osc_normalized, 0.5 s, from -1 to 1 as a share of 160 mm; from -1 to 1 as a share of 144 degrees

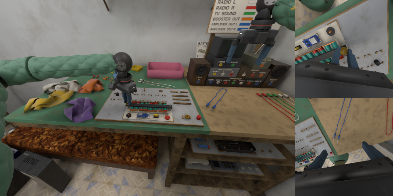R 727 -306 1087, 0 0 -100, 0 -100 0, 110. L 585 221 879, 0 0 -100, 49 87 0, 22. Base. Camera 147 18 1231, 80 17 -57, 21 -98 0

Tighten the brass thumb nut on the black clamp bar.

[-0.002, 0.000, 0.001, 0.000, 0.000, 0.000, -1.00, -0.001, 0.002, 0.003, 0.000, 0.000, -0.148, 0.41, 0.000, 0.000, 0.000]
